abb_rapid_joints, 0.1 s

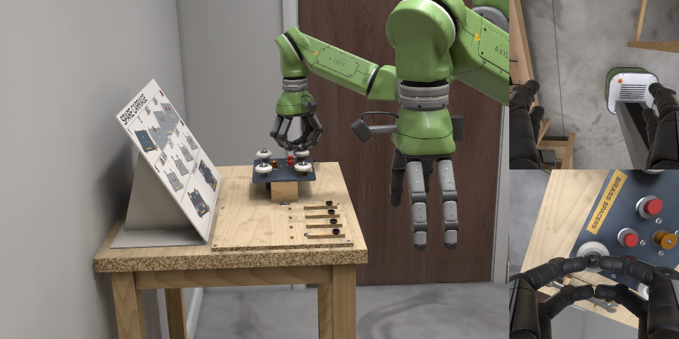R joints 23 15 20 77 121 147 70, 510 -378 899, 0 0 -100, 88 47 0, 11, tips 18 -14 130, 18 13 130, -18 8 129, -18 -8 129. L joints 29 -37 94 61 72 -161 133, 386 363 1009, 0 0 -100, 0 -100 0, 126, tips 18 74 147, 18 -74 147, -18 -74 147, -18 74 147. Torso joints 763. Base. Camera 584 1164 1336, 2 -95 -30, -100 -1 -5
T_ROB_R: MoveAbsJ [22.9,15.0,19.7,77.4,120.9,146.8,69.6], vmax, fine, tool0;
T_ROB_R: g_MoveTo 11.2;
T_ROB_R: Set_thumb [18.0,-14.4,130.1];
T_ROB_R: Set_index [18.4,12.8,130.2];
T_ROB_R: Set_middle [-18.4,8.4,128.7];
T_ROB_R: Set_ring [-18.4,-8.3,128.6];
T_ROB_L: MoveAbsJ [28.6,-37.2,93.7,60.9,71.7,-161.2,133.0], vmax, fine, tool0;
T_ROB_L: g_MoveTo 126.1;
T_ROB_L: Set_thumb [18.4,74.0,146.6];
T_ROB_L: Set_index [18.4,-74.1,146.5];
T_ROB_L: Set_middle [-18.4,-74.1,146.5];
T_ROB_L: Set_ring [-18.4,74.1,146.5];
Set_torso [763.2];
Set_base [0.0,0.0,0.0];

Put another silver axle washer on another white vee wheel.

T_ROB_R: MoveAbsJ [21.9,14.0,21.5,77.4,119.6,148.5,65.8], vmax, fine, tool0;
T_ROB_R: g_MoveTo 23.1;
T_ROB_R: Set_thumb [18.0,-20.9,130.6];
T_ROB_R: Set_index [18.4,19.8,130.2];
T_ROB_R: Set_middle [-18.4,16.4,129.2];
T_ROB_R: Set_ring [-18.4,-16.4,129.1];
Set_base [0.1,0.0,0.0];
